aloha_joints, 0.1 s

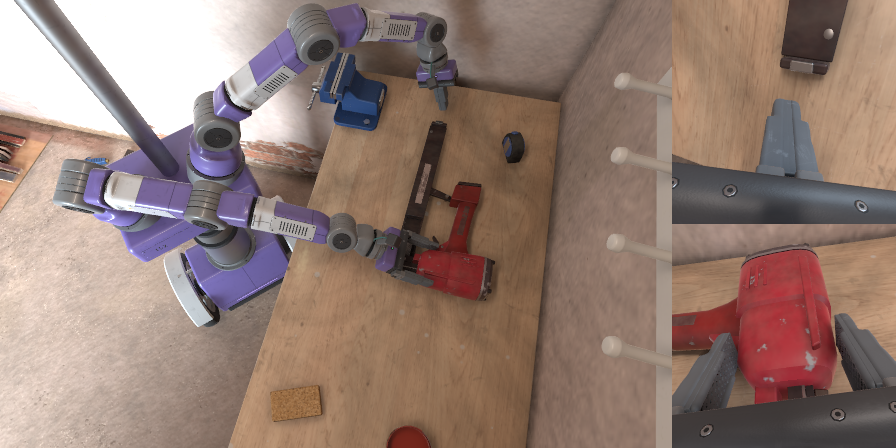R joints -48 96 -6 26 137 -8 34, 576 444 69, 64 67 -39, 74 -68 5, 82. L joints 71 32 -13 66 30 57 36, 210 742 61, 37 10 -92, -68 -64 -35, 0. Torso joints 195. Camera 796 156 1084, -38 14 -91, 49 87 -8
[1.240, 0.554, -0.230, 1.146, 0.516, 0.994, 0.631, 0.00, -0.837, 1.679, -0.102, 0.447, 2.383, -0.133, 0.597, 0.88, 0.195]

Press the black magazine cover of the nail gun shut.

[1.242, 0.585, -0.226, 1.168, 0.524, 0.946, 0.609, 0.00, -0.836, 1.684, -0.095, 0.438, 2.383, -0.139, 0.591, 0.77, 0.195]
